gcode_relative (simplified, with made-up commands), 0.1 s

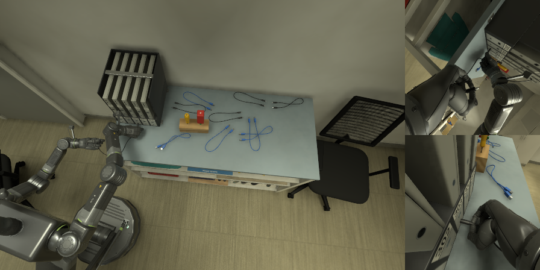R 726 -141 15, 43 19 -88, 16 -98 -13, 0, tips 16 37 105, 19 52 108, 6 46 63, -10 42 56, -22 42 51. L 550 -1 101, 13 -86 49, -42 40 82, 0, tips 15 -35 106, 19 -55 107, 7 -45 63, -10 -43 56, -22 -42 51. Base. Camera 335 -722 1354, 34 11 -93, 32 -95 1

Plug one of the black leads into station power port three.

T1 G91 G1 X-0.3 Y0.2 Z0.3 A0.0 B0.0 C0.0 S10.7
T1 M100 (thumb) 0.1 -7.1 1.0
T1 M100 (index) -1.0 9.1 1.0
T1 M100 (middle) 0.0 1.0 0.3
T1 M100 (little) -0.1 -2.2 3.1
T2 G91 G1 X-0.4 Y0.2 Z0.2 A0.0 B0.0 C0.0 S0.3
